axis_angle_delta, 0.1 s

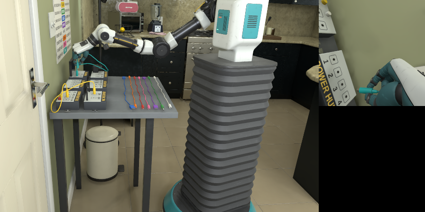R 667 -442 996, 15 -41 -90, 98 19 8, 0, tips 14 38 124, 17 58 125, 7 45 62, -10 43 56, -22 42 51. Base. Camera 954 1134 1338, -42 -84 -34, -90 43 6

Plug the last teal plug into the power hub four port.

position: 0.9 -2.1 -3.7; rotation: -1.00 0.04 -0.07 7.3; thumb: 0.6 2.5 -1.1; index: 0.4 -2.4 -1.2; middle: 0.0 -0.1 0.1; ring: 0.0 0.0 0.0; little: 0.1 -0.1 0.1
base: 0.0 0.0 0.0
